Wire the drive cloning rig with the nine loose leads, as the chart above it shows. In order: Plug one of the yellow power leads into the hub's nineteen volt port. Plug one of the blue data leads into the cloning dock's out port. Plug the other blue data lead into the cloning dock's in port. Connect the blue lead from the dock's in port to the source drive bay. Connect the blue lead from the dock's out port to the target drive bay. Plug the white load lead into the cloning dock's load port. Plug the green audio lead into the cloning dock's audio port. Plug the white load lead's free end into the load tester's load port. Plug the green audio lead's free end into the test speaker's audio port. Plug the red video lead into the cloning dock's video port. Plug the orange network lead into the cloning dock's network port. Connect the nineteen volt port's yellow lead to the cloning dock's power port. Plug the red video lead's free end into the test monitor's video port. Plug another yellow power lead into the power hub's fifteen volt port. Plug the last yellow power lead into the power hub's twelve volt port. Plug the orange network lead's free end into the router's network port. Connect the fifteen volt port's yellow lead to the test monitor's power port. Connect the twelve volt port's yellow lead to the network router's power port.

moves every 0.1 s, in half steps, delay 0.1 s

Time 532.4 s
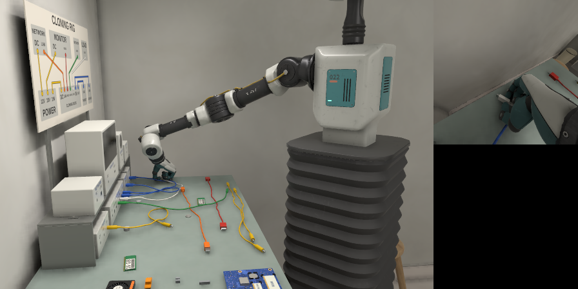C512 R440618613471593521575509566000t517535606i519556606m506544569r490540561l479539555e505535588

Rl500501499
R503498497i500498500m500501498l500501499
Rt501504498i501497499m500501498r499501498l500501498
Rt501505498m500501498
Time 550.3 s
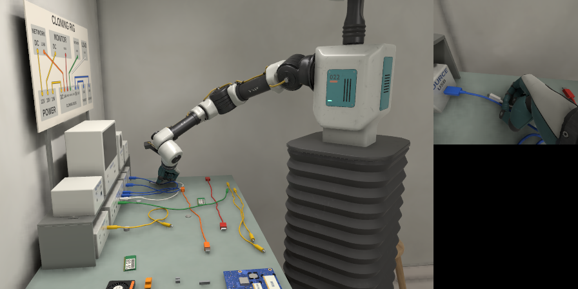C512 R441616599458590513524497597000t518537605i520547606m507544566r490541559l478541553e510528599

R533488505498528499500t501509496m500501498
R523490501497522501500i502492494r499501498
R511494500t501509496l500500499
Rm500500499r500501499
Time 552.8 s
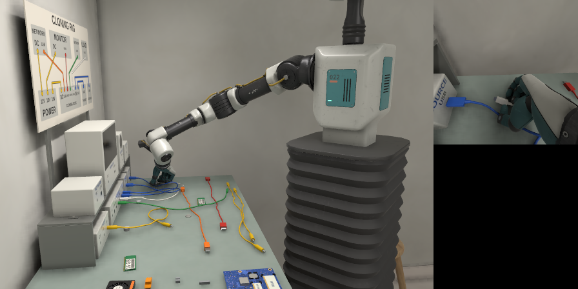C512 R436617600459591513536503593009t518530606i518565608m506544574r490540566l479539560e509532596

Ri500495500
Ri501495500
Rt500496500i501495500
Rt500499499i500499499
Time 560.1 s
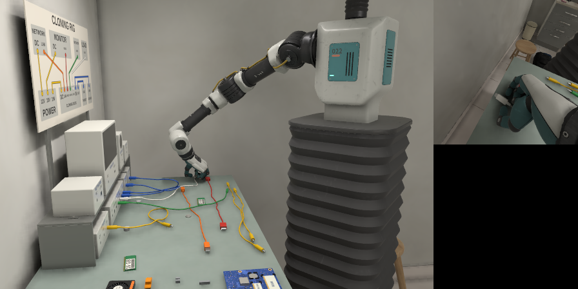C512 R477617618478591534597517519014t517526606i519567608m507543571r490541563l478540556e519517604

Rr500500502l501500502
Rm500500501
Rl500500502
R502490496l500500502
R502480496
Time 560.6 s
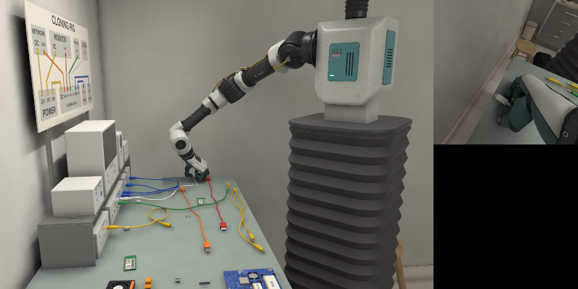C512 R477617618478591534597517519014t517527606i517567608m506543574r490540566l479539558e519517604

R504476491501502492500t500505500i500495500
R507482483504504480500
R511492474506506470500i501495500
R513496469506508466500
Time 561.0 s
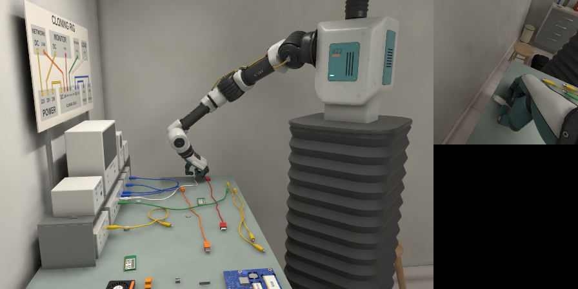C512 R478614617483592535598511518009t517530606i518564608m506543574r490540566l478539560e517516603

R513496469505508467500t500501500i500498500
R512496472504506471500t500498500
R511496481504504480500t500501499i500496498m500500499r500500499l501500499
Rt500501500i500499500m500500501r500500501l501500500
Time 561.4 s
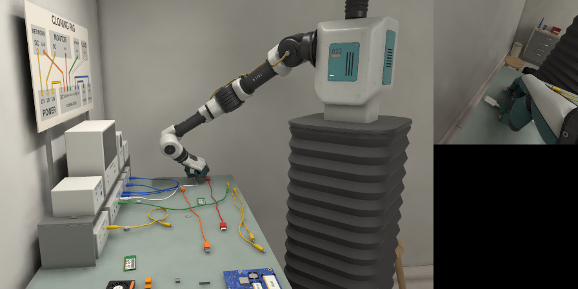C512 R480614612505592538599489513006t517532606i518562608m506543574r490540566l478539560e515527593

Rt501504499i501496498m500500499r500500499l500500499
R503494499500500500500t500500501i500501501m500500501r500500501l500500501
hold
hold
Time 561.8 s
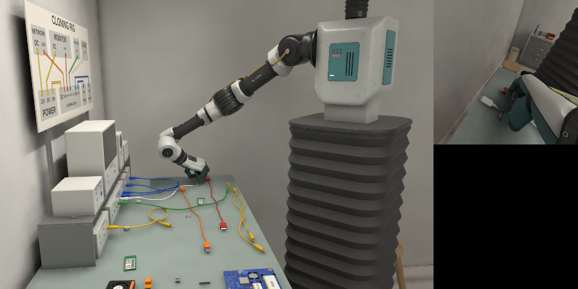C512 R481614611509592539598485512002t518534606i519559607m506543573r490540565l479539559e514528590

hold
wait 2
R503494497
hold
hold
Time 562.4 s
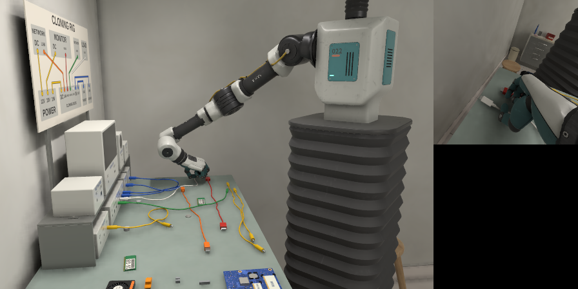C512 R481614611509592539598485512005t518532607i518561608m506543574r490540566l479539560e514528590

hold
R505502498t500505500i500495500
R505508498
R506510496i501494500
R503506497i501494499
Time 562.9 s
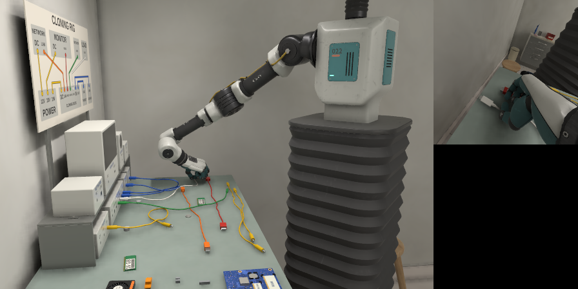C512 R482615611510592539598485512000t518536607i518557608m506543574r490540566l479539560e514529589

R503504497i501495499
R503504497t500502500i501495499
Rt500504500i500496499
Ri500496499
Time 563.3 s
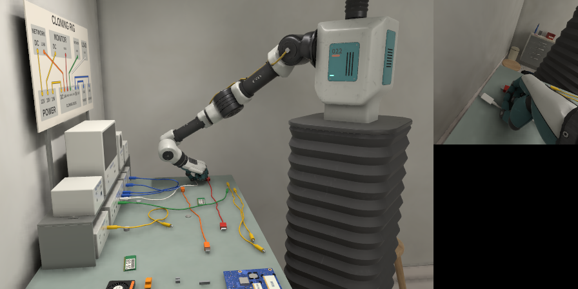C512 R482617611509592539598485512000t518538607i520551608m506543574r490540566l479539560e514530588

Rt500505499
Rt500506499
hold
Rt500506498
Rt500507498
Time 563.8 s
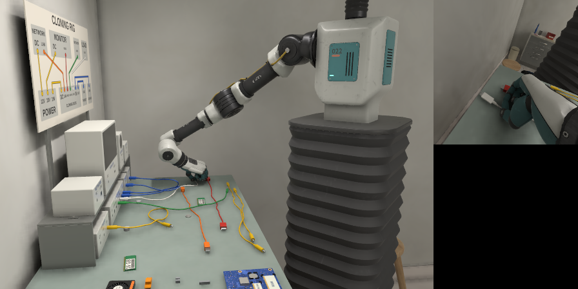C512 R482617611509592539598485512000t518540608i519551608m506543574r490540566l479539560e514530587

hold
Rt500503498i500498499l500500499
Rt501505496i501495497m500500499r500500499
Rt501509493i502491494m500500497r500500497l500500497
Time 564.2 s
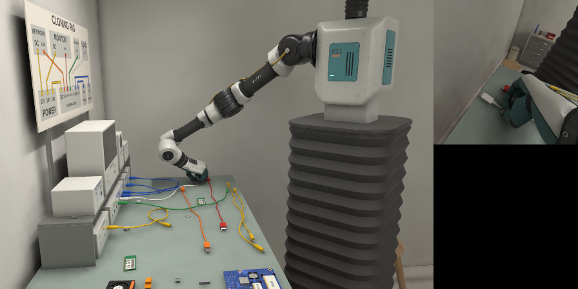C512 R482617611509592539598485512000t517541609i519552609m506543574r490540566l479539560e514530587

Rt502513491i503488491l501500497
Rt502513492m500500497r500500497
Rm500500497r500500497l501501498
Rm500500497r500500497l501500498
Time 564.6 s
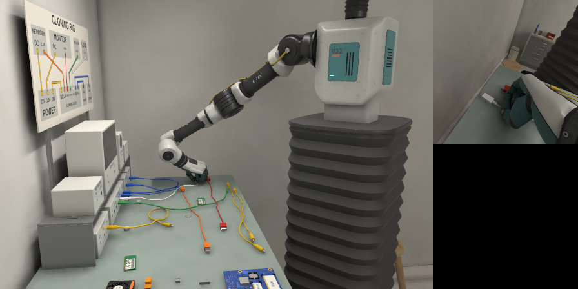C512 R482617611509592539598485512000t517541607i519551608m506543571r490540563l479539557e514530587

Rm500500497r500500497l500500498
Rm500500497r500500497l500500498
Rm500500497l500500498
Rm500500497r500501497l500501498
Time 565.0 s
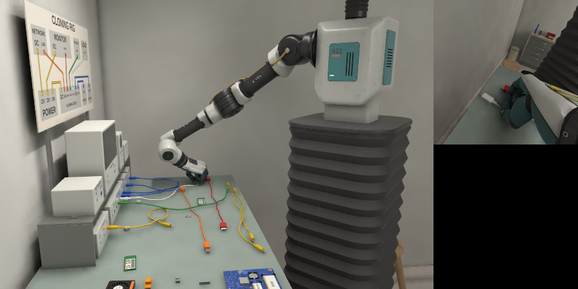C512 R482617611509592539598485512000t517541607i519551608m506543567r490540560l479540554e514530587

Rm500500497l500501498
Rm500501498
Rr499501499l500501499
Rm500501499l500501499
Rm500501499r500502499
hold
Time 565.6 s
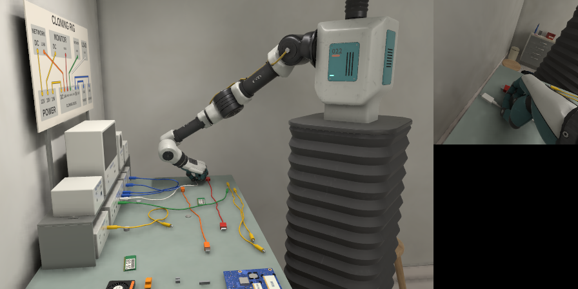C512 R482617611509592539598485512000t517541607i519551608m506545563r490542556l478542551e514530587

hold
R503496499
R503498499
R505498498
R509498499
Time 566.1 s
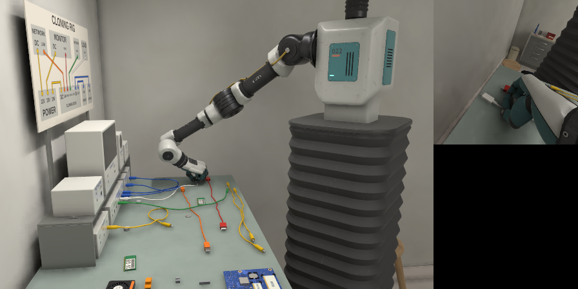C512 R482617611509592539598485512000t517541607i519551608m506545563r490543556l478542551e514530587

R511496500
R512496498
R512496498
hold
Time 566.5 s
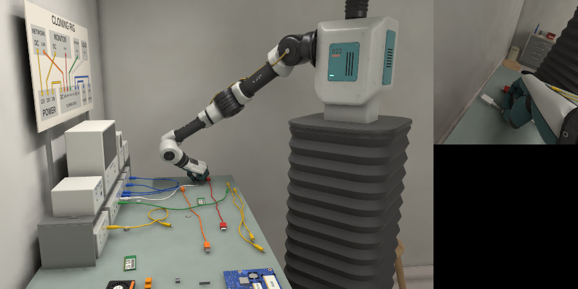C512 R483617611509592539598485512000t517541607i519551608m506545563r490543556l478542551e514530589

R507496499
hold
hold
hold
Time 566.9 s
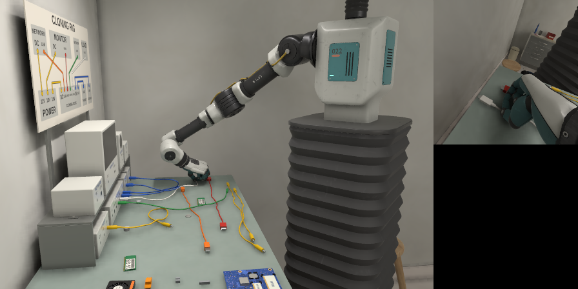C512 R484617611509592539598485512000t517541607i519551608m506545563r490543556l478542551e515530589

hold
R503490497
R503482499
R501480503501502503500
R495482507500504504500
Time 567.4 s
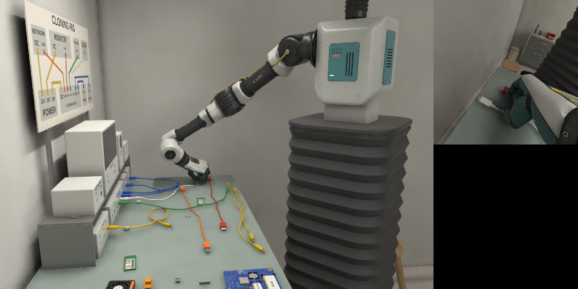C512 R484616611509592539598485512000t517541607i519551608m506545563r490543556l478542551e515529591

R491486511499508506500t501507495i501495495m500500502r500499502l500499501
R490490513499510508500t500496500i499507499m500499505r500499503l501499503
R490494513499510508500t500487500i498515500m500497508r500498508l501498507
R489496515501508509500t500485501i498515501m500499508r500499505l500499505
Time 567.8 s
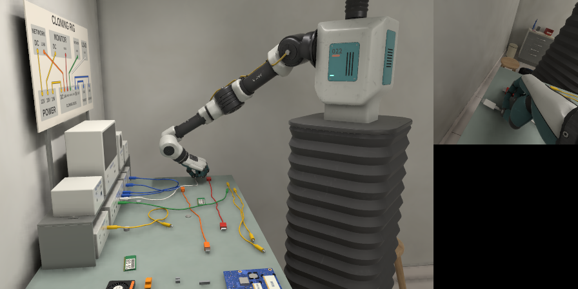C512 R482614614507592538599489507000t517540606i519554607m507544566r490542558l478541553e515527592

R490494513501508509500t500489500l500499502
R491494511501508507500t500496500i500503500m500501504r500500502l500500502
R495494507r500499503
Rr500500502
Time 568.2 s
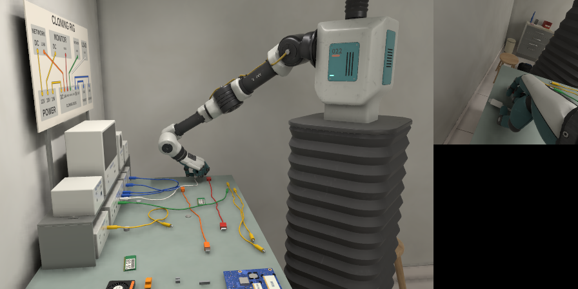C512 R479614617505592538600494501013t517527607i517567608m507544574r490541564l478539558e514526592

Rr500500502l500500501
hold
R503494497499500502500
hold
R503494499
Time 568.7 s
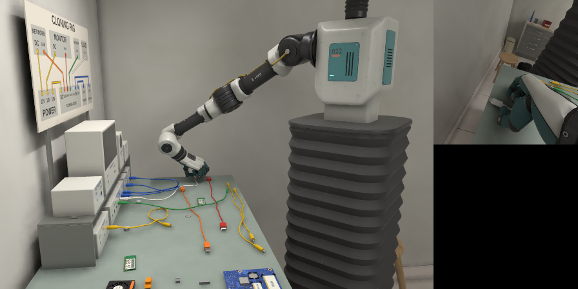C512 R479614617505593537600495501013t517527607i518567608m507544574r490540566l478540559e513526591

hold
hold
R503494497
Re498504504
Re501506513
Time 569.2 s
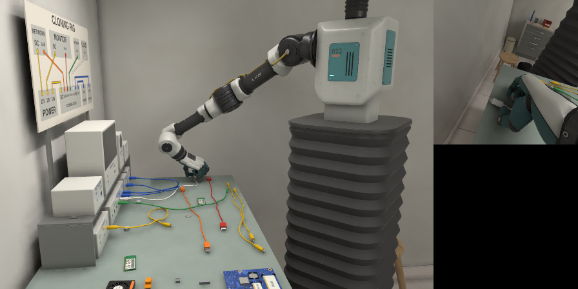C512 R479614617504593537600495501013t517527607i518567608m507544574r490540566l478540559e513526591

Re502510520
Re500508526
R501492498e499506528
Re496504524
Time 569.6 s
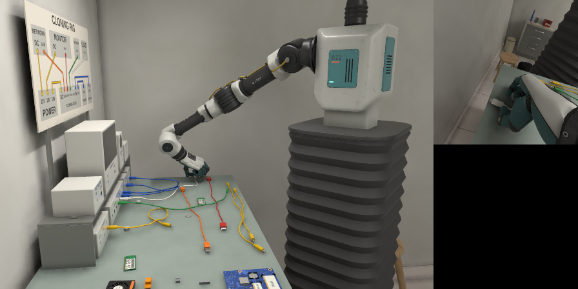C512 R479615617504593537600495501013t517527607i518567608m507544574r490540566l478540559e514527596

Re494502519
Re494502513
R503496497e495504507
hold
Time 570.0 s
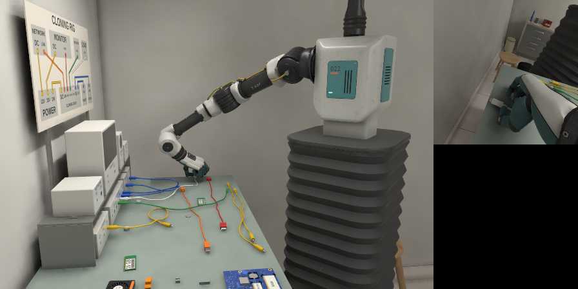C512 R479614617504593537600495501013t517527607i518567608m507544574r490540566l478540559e513526601

hold
hold
R503494499
hold
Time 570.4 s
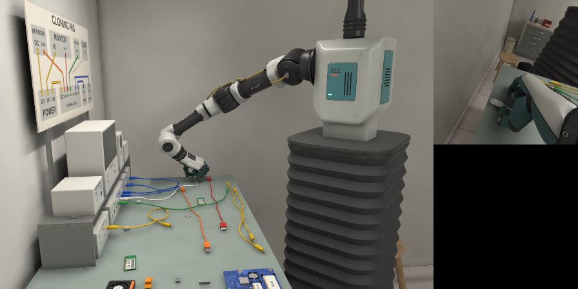C512 R479614617504593537600495501013t517527607i518567608m507544574r490540566l478540559e513526601

hold
R498498504502500494500
R499500508501500487500
R499502508500502485500
R499500506500502485500
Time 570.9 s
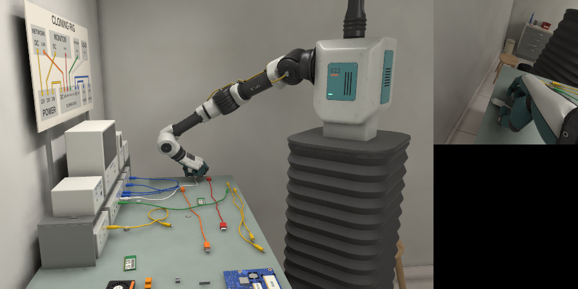C512 R479615618508592538600491501013t517527607i518567608m507544574r490540566l478540559e512529599

R500502504501500487500
R503504503500500489500
R506506501
R510506498502500496500
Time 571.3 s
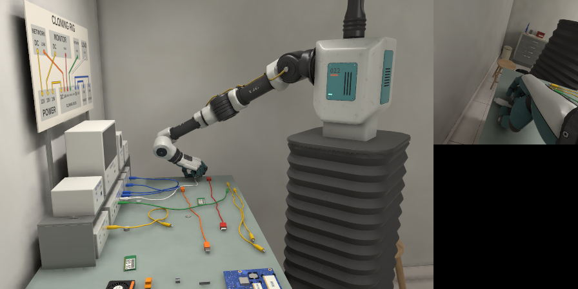C512 R478616620517591537598482500013t517527607i518567608m507544574r490540566l478540559e510535591

R510504498
R512502498
hold
Rt499501500
